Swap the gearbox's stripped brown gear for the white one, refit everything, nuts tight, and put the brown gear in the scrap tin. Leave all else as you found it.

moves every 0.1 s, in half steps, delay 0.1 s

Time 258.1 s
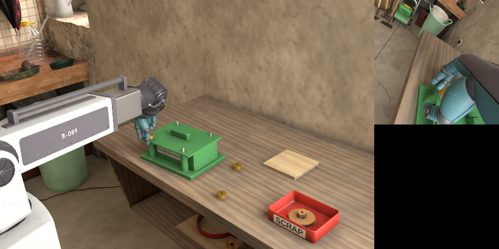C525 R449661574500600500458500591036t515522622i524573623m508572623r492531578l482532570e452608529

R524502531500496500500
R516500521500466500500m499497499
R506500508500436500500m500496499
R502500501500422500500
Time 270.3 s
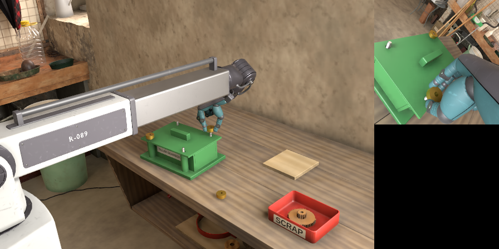C525 R505657577499600502408498539020t514529621i524562623m506565623r492528565l483531557e515606551

R500506500
R500508500l501500501
R500510500
R500510500
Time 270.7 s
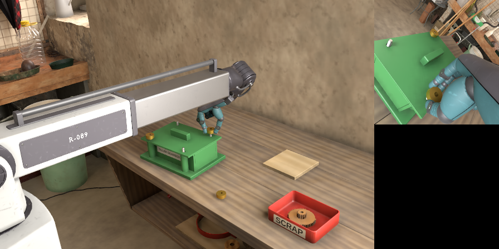C525 R505659577499600502408499539020t514528622i524562623m506565623r492528564l483531556e515607551

R500510500
R503508500
hold
Rt502519494i499491498
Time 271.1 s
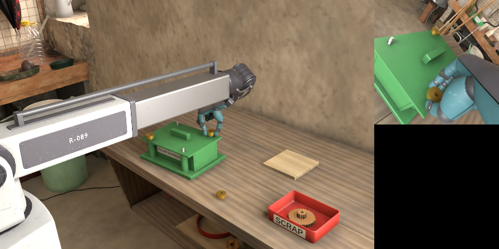C525 R505661577499600502408498539020t514528622i524562623m506565623r492528564l483531556e515609551

Rt502521493i499490498m500489496
R502502501500502500500t502523491i498489497m500488495
R502502501497514500500
R500502503496530499500
R500502503497558500500
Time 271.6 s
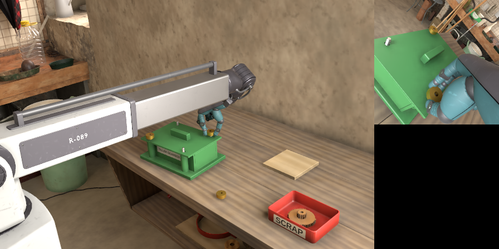C525 R505661577499600501410499543020t514529622i524562623m506565623r492528564l483531556e515609551

R500502503500586500500
R502502501500598500500
R502502501500600500500
R503502503501602498500
